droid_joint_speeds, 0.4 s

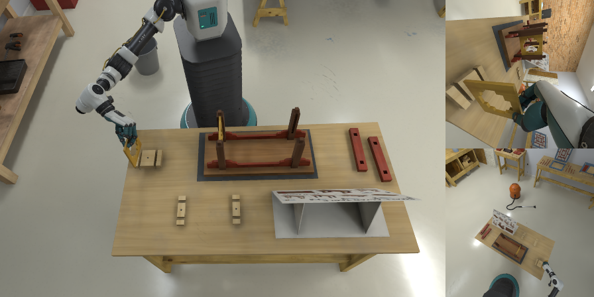R joints 42 54 67 -93 74 70, 596 -459 178, 69 -18 -71, 25 97 0, 3, tips 15 34 124, 23 53 125, 6 52 125, -10 40 59, -21 38 54. Torso joints 258. Base. Camera 1313 -198 1156, -51 8 -85, 25 97 -6

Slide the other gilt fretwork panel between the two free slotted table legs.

[0.60, -0.14, 0.03, -0.43, 0.40, 0.40, 1.00, 0.000, 0.000, 0.000, 0.000, 0.000, 0.000, 0.000, 0.000, 0.000, 0.000, 0.000, 0.000, 0.000, 0.000, 0.000, 0.000, 0.000, 0.000, 0.000]
